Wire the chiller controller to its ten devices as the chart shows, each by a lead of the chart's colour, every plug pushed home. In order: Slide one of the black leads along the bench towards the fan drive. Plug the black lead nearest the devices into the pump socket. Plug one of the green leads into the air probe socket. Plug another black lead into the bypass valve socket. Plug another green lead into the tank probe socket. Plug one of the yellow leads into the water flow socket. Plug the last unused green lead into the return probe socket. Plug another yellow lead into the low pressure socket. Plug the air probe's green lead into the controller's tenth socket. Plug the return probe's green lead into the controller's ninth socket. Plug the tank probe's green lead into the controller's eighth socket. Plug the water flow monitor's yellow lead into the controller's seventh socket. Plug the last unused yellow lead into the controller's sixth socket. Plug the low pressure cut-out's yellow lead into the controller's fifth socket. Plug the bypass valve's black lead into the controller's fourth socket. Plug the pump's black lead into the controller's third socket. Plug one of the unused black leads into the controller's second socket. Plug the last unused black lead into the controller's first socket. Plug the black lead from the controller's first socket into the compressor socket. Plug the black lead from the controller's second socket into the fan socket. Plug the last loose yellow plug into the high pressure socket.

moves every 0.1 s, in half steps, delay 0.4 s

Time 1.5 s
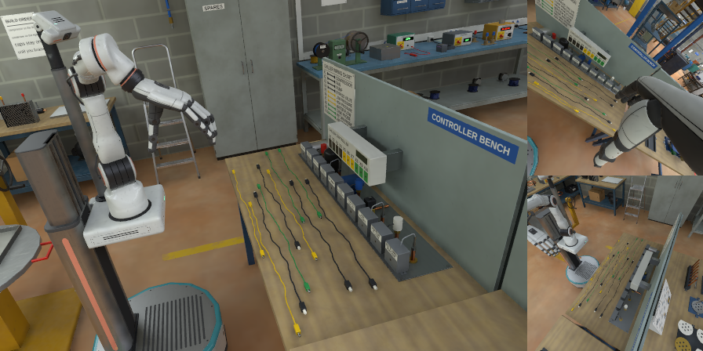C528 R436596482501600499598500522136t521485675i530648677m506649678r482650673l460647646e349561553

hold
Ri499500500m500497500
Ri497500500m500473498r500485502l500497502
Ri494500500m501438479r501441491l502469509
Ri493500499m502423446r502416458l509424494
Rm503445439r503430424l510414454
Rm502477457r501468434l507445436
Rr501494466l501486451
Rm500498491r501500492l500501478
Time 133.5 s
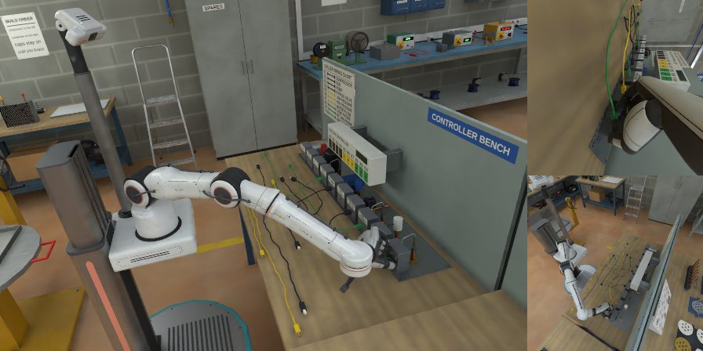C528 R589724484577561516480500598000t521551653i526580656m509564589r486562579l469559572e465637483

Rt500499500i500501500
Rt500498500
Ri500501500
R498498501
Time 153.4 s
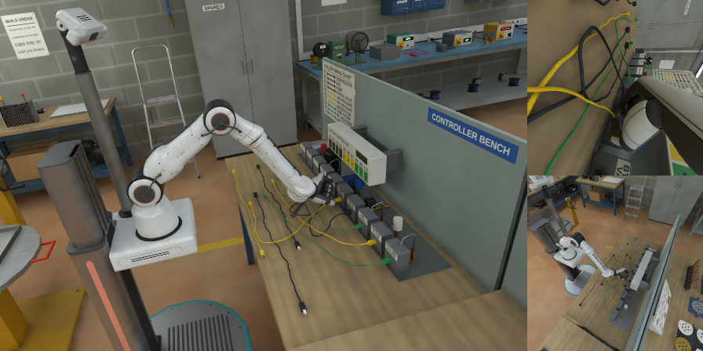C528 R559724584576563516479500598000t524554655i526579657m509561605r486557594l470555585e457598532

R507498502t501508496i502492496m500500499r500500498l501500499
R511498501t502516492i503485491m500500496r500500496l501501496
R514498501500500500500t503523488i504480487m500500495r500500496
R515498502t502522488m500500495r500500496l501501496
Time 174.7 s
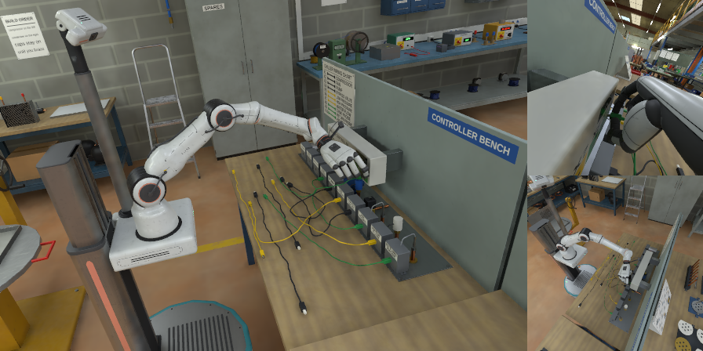C528 R581684556546586476520464409000t523553653i529582657m509564589r486562579l468560572e454606556

R514500507
hold
hold
R508502506
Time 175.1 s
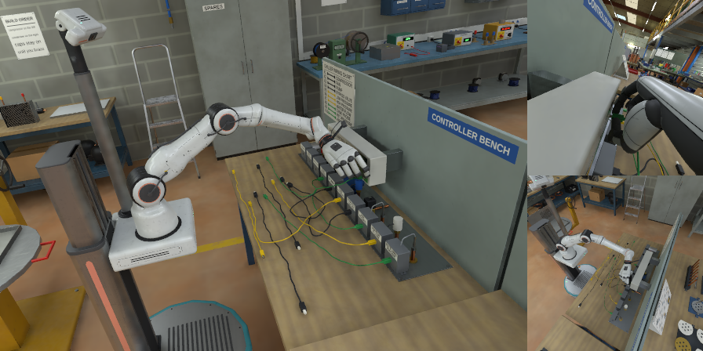C528 R583684556546586476518464408000t521554653i529582657m509564589r486562579l468560572e456609557

R507502508
R505504506
R504506507
hold
R508506509
R511506509
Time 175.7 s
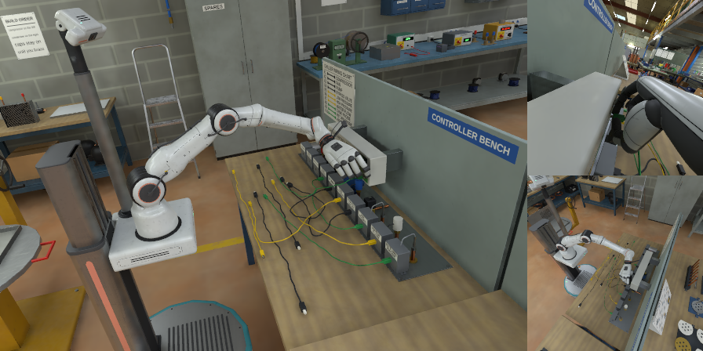C528 R583684556546585476518464408000t521554653i529582657m509564589r486562579l468560572e456609557

R514506509
hold
hold
R508506509
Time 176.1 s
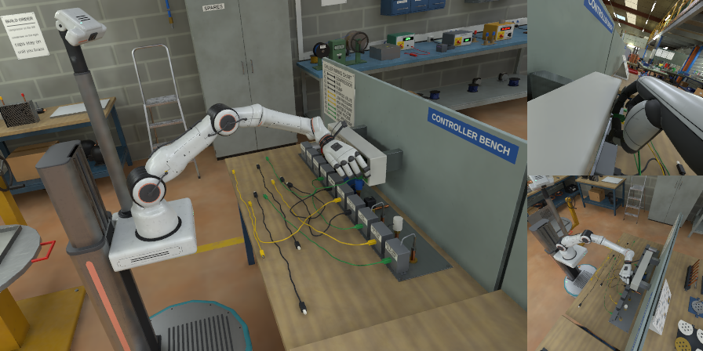C528 R583684556546585476518464408000t521554652i529583657m509564589r486562579l468560572e456609557

R505506509
R501506507
R497506505
R495506507
R494504508
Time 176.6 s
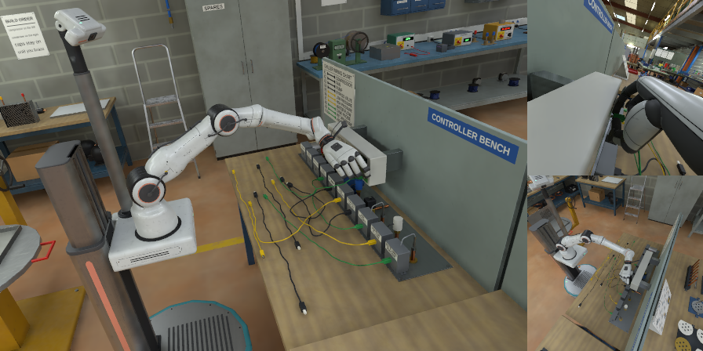C528 R583684556546585476518464408000t521554652i529583656m509564589r486562579l468560572e456609557

R494504508
R495504510
R495504510
hold
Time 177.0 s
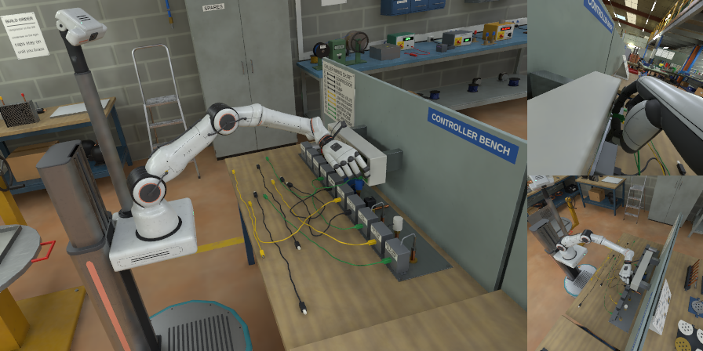C528 R583685557546585476518465408000t523554653i529583657m509564589r486562579l468560572e455608557

hold
R497500503
R500498500t502512494i500483491
R500498500498500501500t501504498i500495498
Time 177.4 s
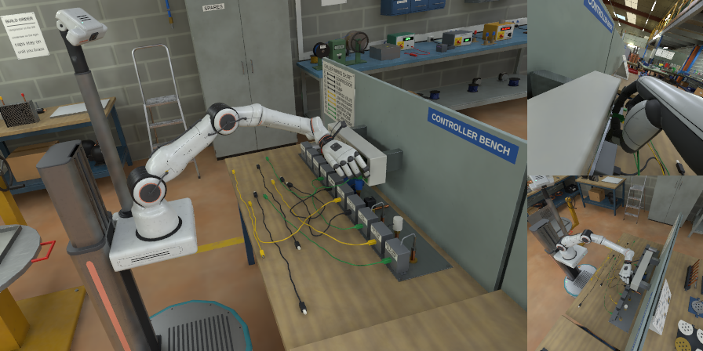C528 R583685557546586476518465408000t523554653i529583657m509564589r486562579l468560572e455608557

R498498501t500499500i500501500
Ri500502500
Rt500498500i500502500
Rt500498500i500501500
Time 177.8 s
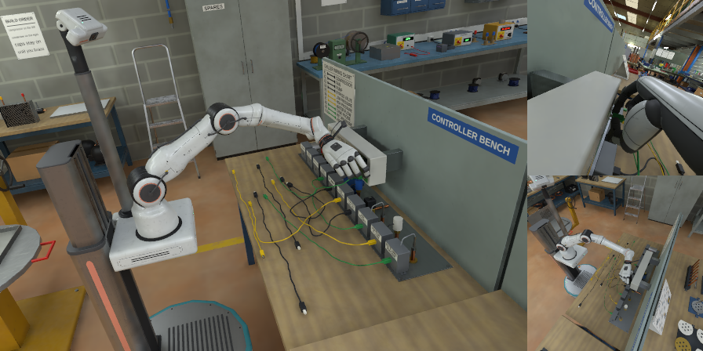C528 R583684556545586476518465408000t523554653i529583657m509564589r486562579l468560572e455608557

Ri500501500
hold
Rt501499500
R496498495500498497500
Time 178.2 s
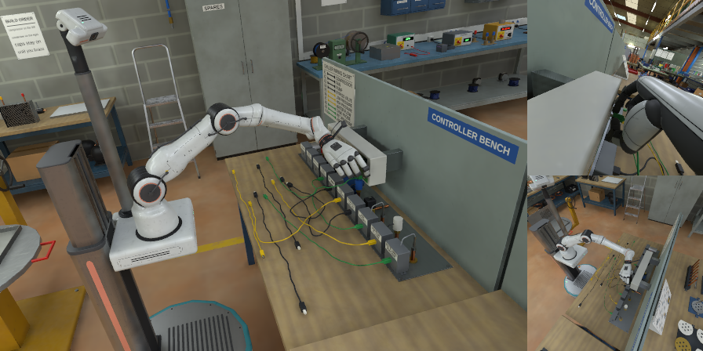C528 R583684557545586476518464408002t523552653i529586657m509564589r486562579l468560572e455608557

R493498495502496493500
R490498495504494489500t500499500m500499502r500499501l500499501
R488500492504492483500t500498501i498499500m500499508r500497505l501497504
R484500490506490476500m500497510r500495506l501497508
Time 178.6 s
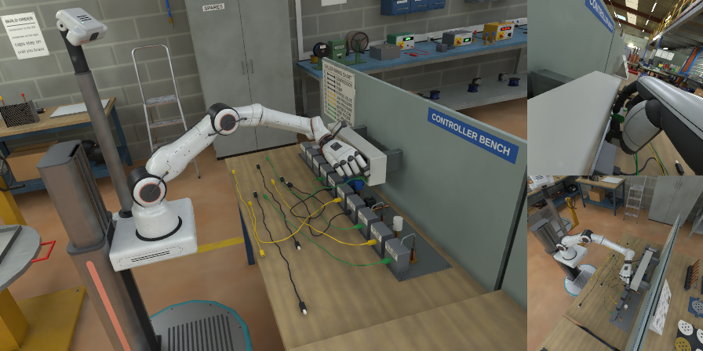C528 R583685557546585476519464409004t523550653i529587657m509564589r486562579l468560572e455608557

R481500490506488471500t501498501i498499499m500498510r500498509l501498505
R480500489506488471500i498500499m500500507r500499506
R480502489508488472500r500501505l501500502
R484502490506490476500r500500503
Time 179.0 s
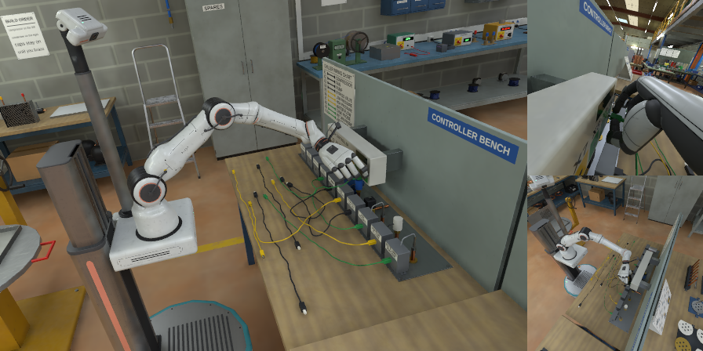C528 R581684556558580481520464409004t523549654i528586657m509562596r486558584l469557576e451600555

R486502493504492480500l500500502
R490500495504494486500l500500502
R493500495502496490500m500500502r500500501l500500502
Rr500500501l501500502
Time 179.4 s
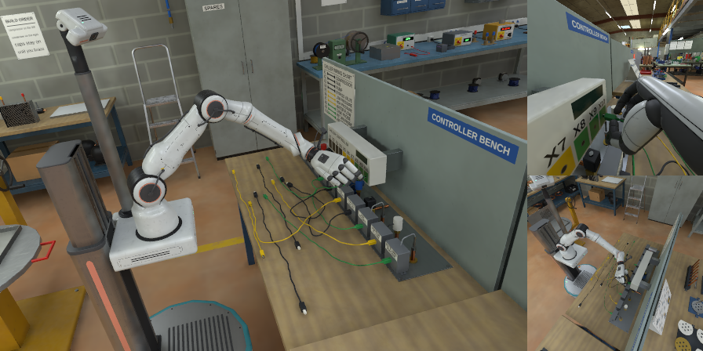C528 R578684555574566490520464409005t524548654i526586656m509562603r486558591l470556580e447593552

Rm500500502r500500502
Rl501499502
Rt500502500i500498500
Rt500505500i500495500
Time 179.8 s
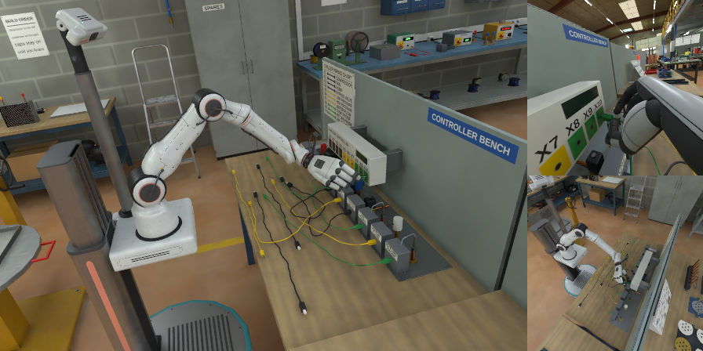C528 R577684554579560494521464409005t524548654i526586656m509562604r486557592l469556582e446593552

hold
Ri500495500
Rt500498500i500495500
Rt500497500i500495500
Ri501495500
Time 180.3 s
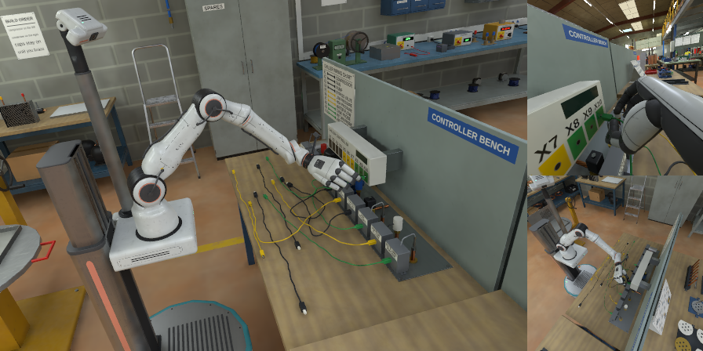C528 R577684554579560494521464409001t524550654i526583657m509562605r486557594l470555584e447593552

Rt500501500i500498500
Rt501505499i501497498m500500499r500500498l500500499
Rm500500498r500500497l500500498
Rt501506498i501496497m500500497r500500496l500501497
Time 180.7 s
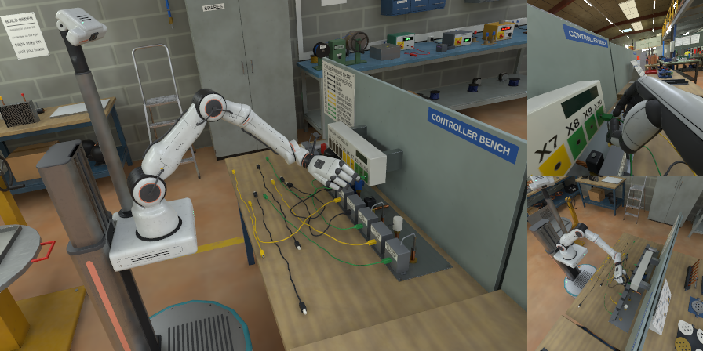C528 R577684554579560494520464409000t524549655i526578657m509562605r486557594l470555584e447593552

R503496500i501495497m500500496r500500496l501501497
R507496502t501506498i501494497m500500495r500500496l501501497
R510494502t501507498i501493497m500500496r500501496l500501497
R513494502t502508497m500500496l500501497
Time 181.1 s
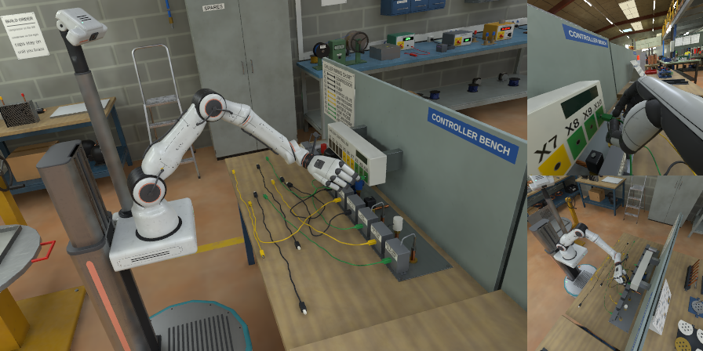C528 R577684554579561494521464409000t524550655i526578657m509562603r486557592l470555583e447593552

R514496504t502509496i501492496r499501498
R517496504t503510496
R517496504t504511495i502491495
R518496503i502490495
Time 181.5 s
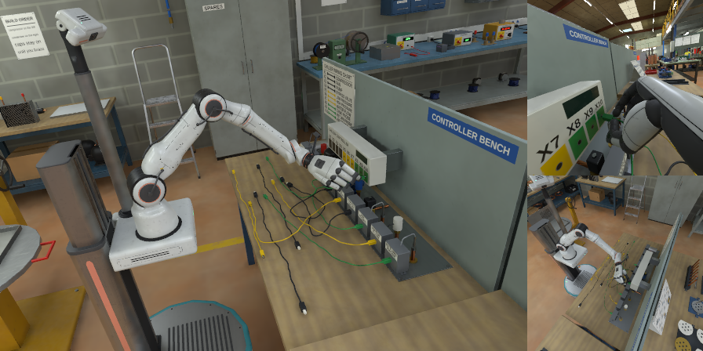C528 R578684555579561494521464409000t523550655i526578657m509562598r486558587l470557579e447593552

Rt505512496i502489495
Rt506512496i502488494r500501499
hold
Rt503513495i503487493m500500499l501500499
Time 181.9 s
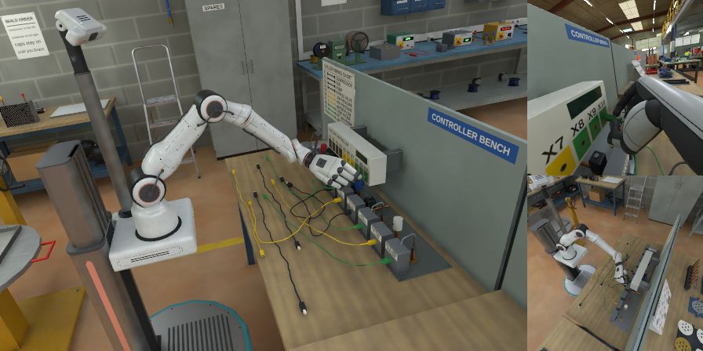C528 R580684556579561494521464409000t521550654i526579657m509562596r486558586l469558578e448594552

hold
Rt501514494i502485492r500500499
hold
Rt502515494i503484492m500501498r500501498l500500499
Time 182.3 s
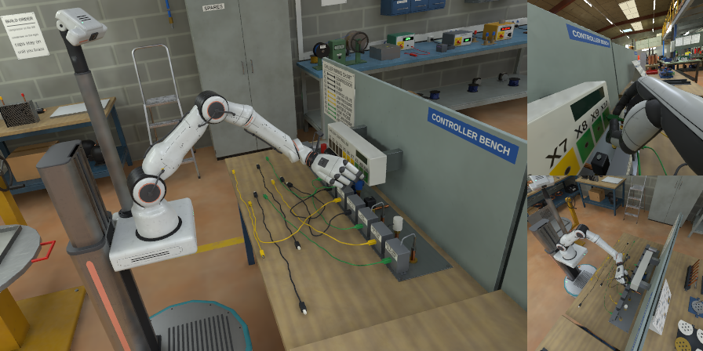C528 R581684556579560494520464409000t525550655i526579657m509562596r486559585l469557577e448595552

R500498500t501512495i502488494m500501499r500501499
Rt501504498i501496498m499500500
Rt500499500i499500500m500499501r500499501l500500501
Rt500498500i500501500
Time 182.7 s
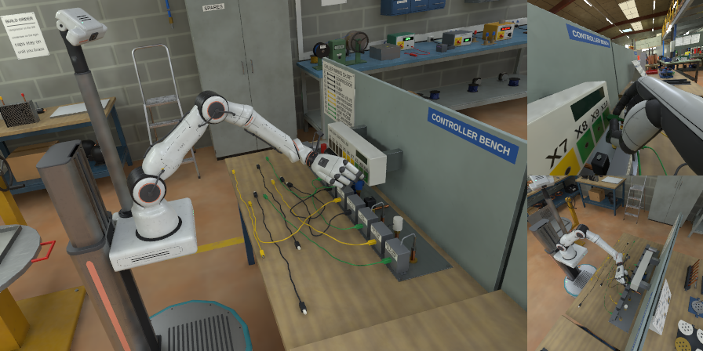C528 R581683556579560494520464409000t524550655i526579657m510562595r486559585l470558577e448595552

Rt500498500i499502500
Rt500498500i499502500l501500500
Rt500495500i499506499m500500502r500500502l501500501
R497498497t500497500i499507499m500500503r500500503l500500502
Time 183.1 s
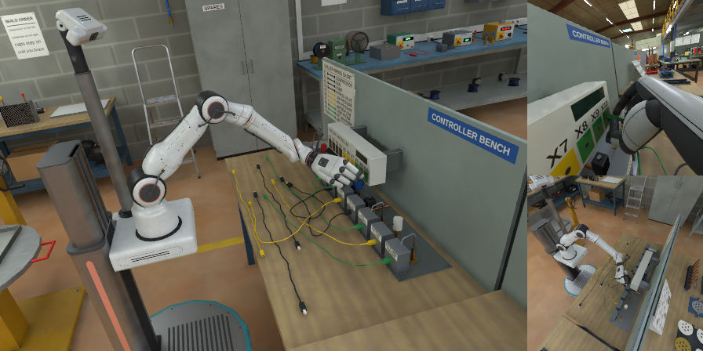C528 R581683556579560494520464409001t524549655i526581658m509562595r486559584l469558576e448595553

Rt500499500i499504499r499501505
Rt500502500m499500508r499501505l500499502
R497498497i500499500r500500503l500500502
R492500497m500500503r500500503l501500502
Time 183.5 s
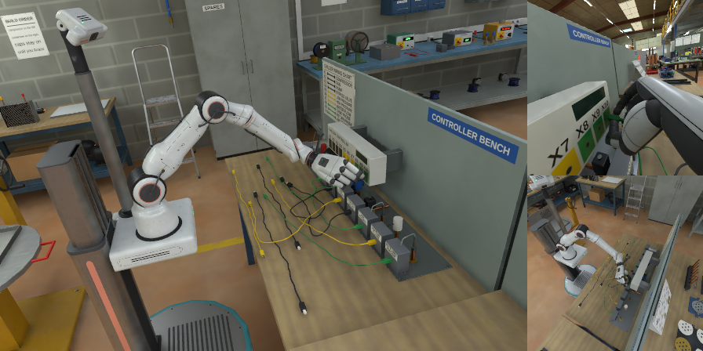C528 R582683556579560494521464409007t524545655i525585657m510562596r486558586l469558577e448595553

R485502495502500499500m500500502r500499502l501500502
R481502493m500500502r500499502l501500502
R481502493l500500502
R489500496r500499501l500499502
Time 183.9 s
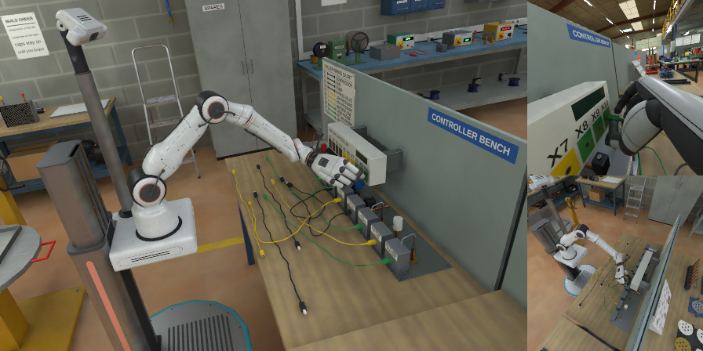C528 R581684556579561494521464409008t524546655i525588657m509561603r486559591l469557580e448595552

Rm500501501
Rl501499501
Rl501499501
hold
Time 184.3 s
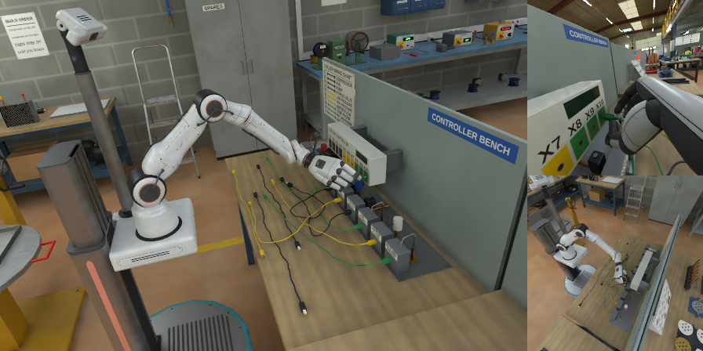C528 R578684555580560494520464409007t524546655i525588657m509561605r486558593l469557583e447593552

R496500498502500499500
R496502498t500502500i500497500
Rt500505500i501494500
hold
Ri501494500
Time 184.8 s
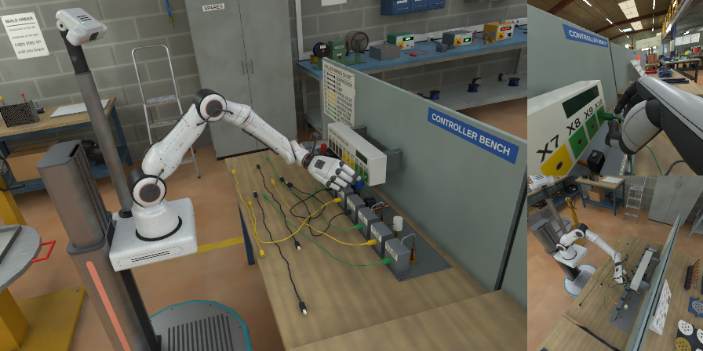C528 R578685555580560494520464409007t524546655i525588657m509562605r486557594l470555584e447593552

Rt500503500i500494500
Ri500494500
Rt500503500i501494500
Rt501502498i501495497
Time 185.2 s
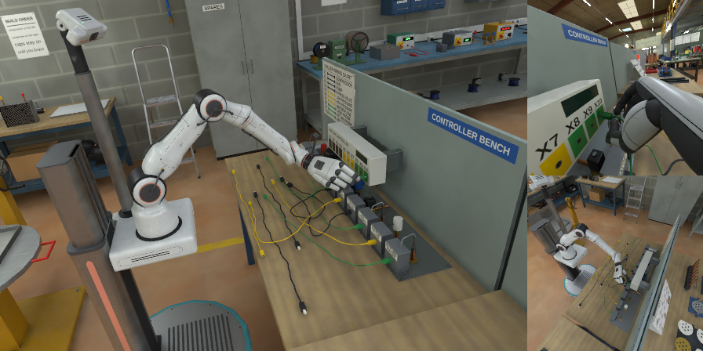C528 R578685555580560495520465409000t524551655i526583657m509562606r486557594l470555585e447593552

R499498498t502511494i503487492m500500496r500501497l501501497
Rt503519490i504480488m500499495r500500496l501501496
Rt503522488i505478486r500500496
R502498499i504478486m500500495r500500496l501501496
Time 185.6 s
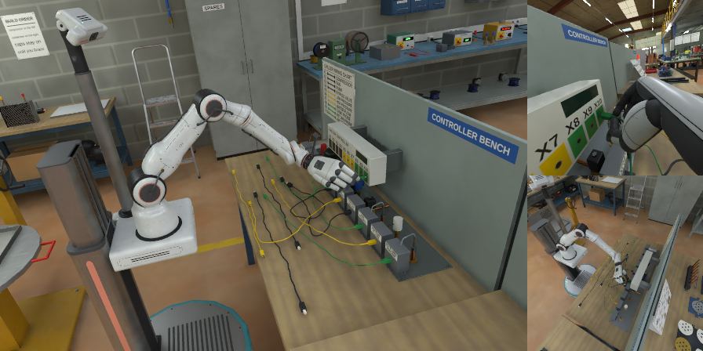C528 R577685555580560495520465409000t524552656i526579659m509562606r486557594l470555585e447593552

R506498500m500500495r500500496
R508496503r500501496l501501497
R512496505m500500496r500501496l500501497
R515496505m500500496r500501496l500501497
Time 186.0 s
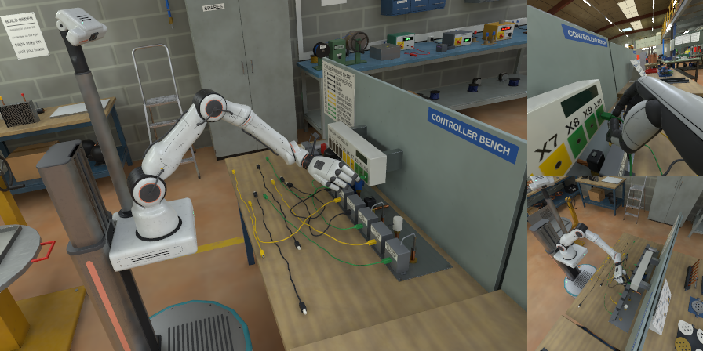C528 R577685555580560495520465409000t524552655i526578658m509561601r486557590l470556581e447593552

R518494505
R520494504t504522489m500501496r500501496l500501497
R521496506
hold
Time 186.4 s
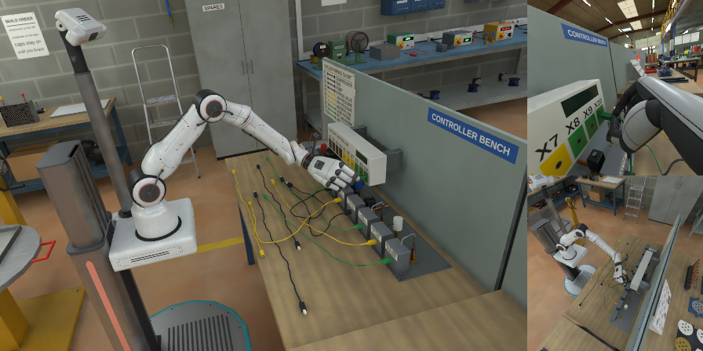C528 R578685555580560494520465409000t524552655i526579658m509561595r486558585l470558576e447594552

Rm500502498r499502499
hold
hold
R507498502
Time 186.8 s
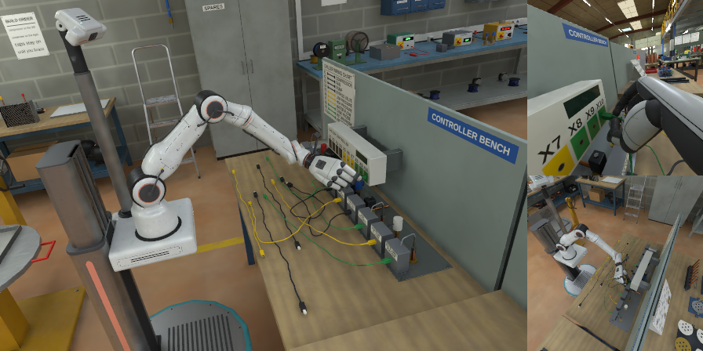C528 R579685555580560494520465409000t523553654i526579659m509562590r486559581l469559573e448594552

R499498498t503516493i503482490r500501499
R499498498t501506498i501494497
Rt500499500i500501500r500499500
Rt500498500r500499500
Rt500497500i500502500
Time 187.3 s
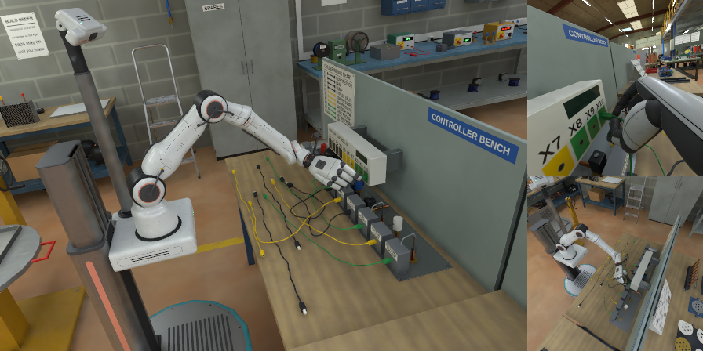C528 R579685555580559495520465409000t523553654i526579659m509564589r486560580l469559573e448594552

Rt500496500i500503500
Ri500504500
Rt500500499
hold
Rt500501500i499501499m500498507r500499506l501497503
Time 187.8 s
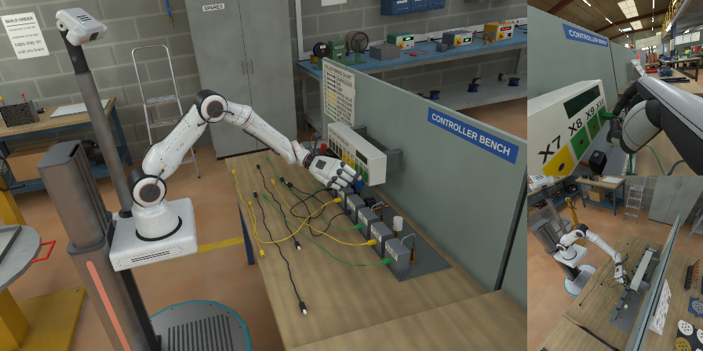C528 R579685555580560495520465409002t523550654i526582659m509564589r486560580l469559573e448594552

R496496498i499500498m500497510r500499505l501496505
R492490499t501500501m500498512r500498510l501498507
R486482502m499500509l500499505
R480472504499498498500m499501506r500499506
R470468505497496500500i500499500m500500503l500500502
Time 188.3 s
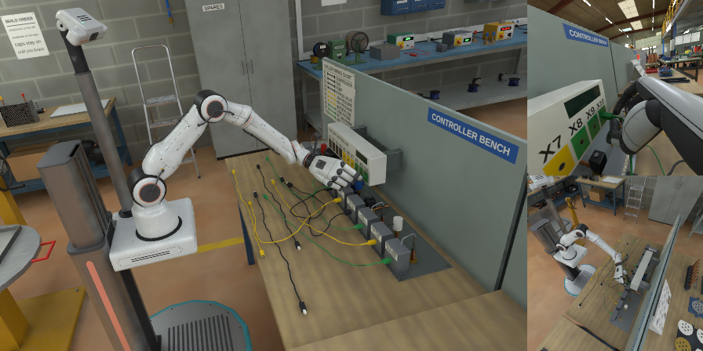C528 R579685555580560495520465409003t523550654i526585658m509563593r486559583l469557574e447594552

R457468503496488501500m500500502r500500503l501500502
R443470499493480501500l501500503
R427470495492474499500
R415470494493468501500l500500502
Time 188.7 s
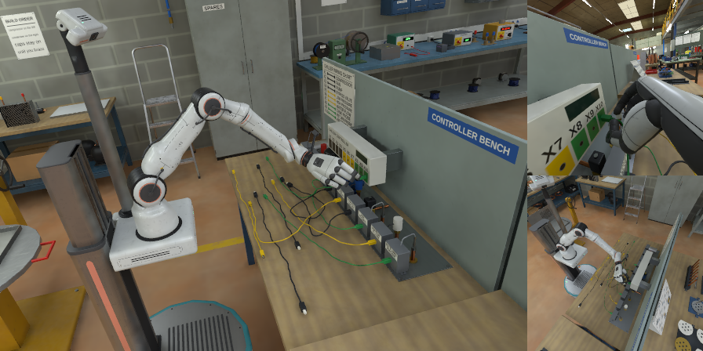C528 R576680556580559495521464409003t524550655i525585657m509562604r486557592l469555581e443589552

R410470497494464502500
R406472499496462501500
R412484508497462503500
R417498517498462504500
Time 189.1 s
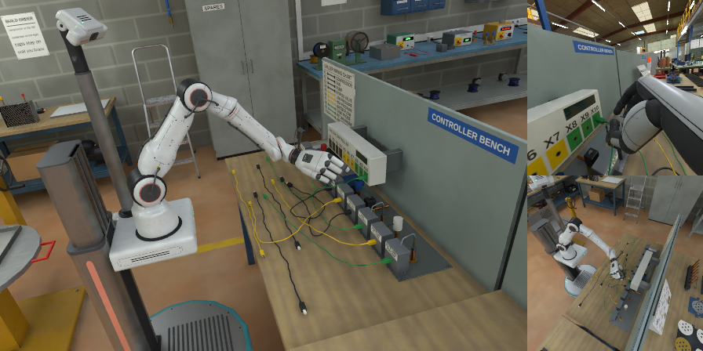C528 R562674557580559505535459416002t524550655i525585657m509561605r486557594l470555584e431576545

R420510527498462507500
R428520536499464508500
R436530545499464511500
R440536550498462513500
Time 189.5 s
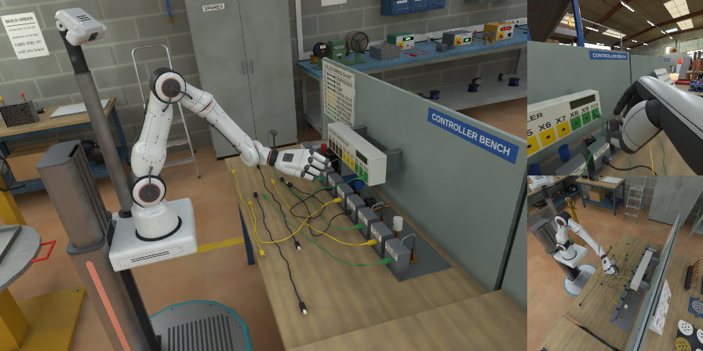C528 R545669559577561522555456429002t524550655i525585657m509561605r486557594l470555584e418568537

R440538550499462514500
R440540550498464515500
R441538551498464515500
R443538553495464515500
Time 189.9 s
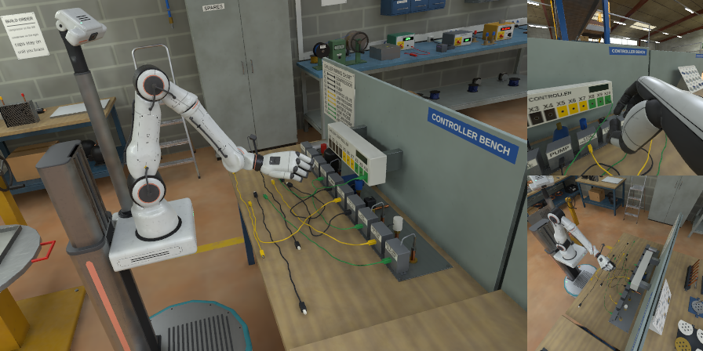C528 R527675569563566541576459449002t524550655i525585657m509561605r486557594l470555584e407564531

R444538554495464515500
R445540553493464517500
R447544549492464518500
R453548546490466516500
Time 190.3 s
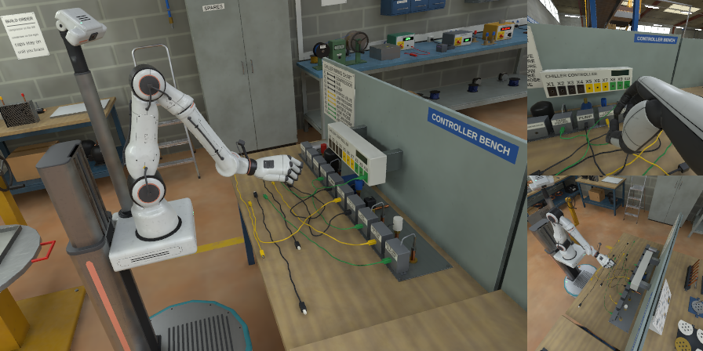C528 R513684581543573553590467472002t524550655i525585657m509561605r486557594l470555584e406563531

R459554541490468516500
R463560540488468516500
R469566535486468517500
R474570531485470516500
